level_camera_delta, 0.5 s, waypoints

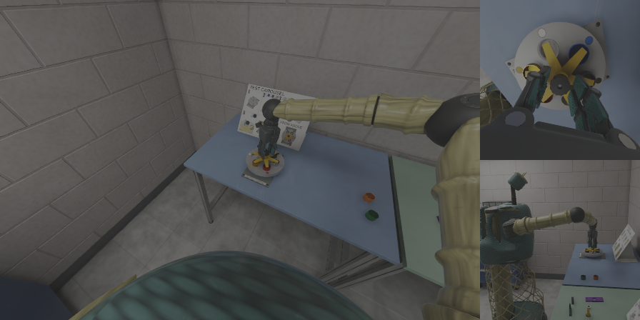R 132 563 609, 0 100 0, 92 0 38, 44. Camera 1466, 0 71 70, 100 0 0

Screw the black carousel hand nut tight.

R499500500500477500500
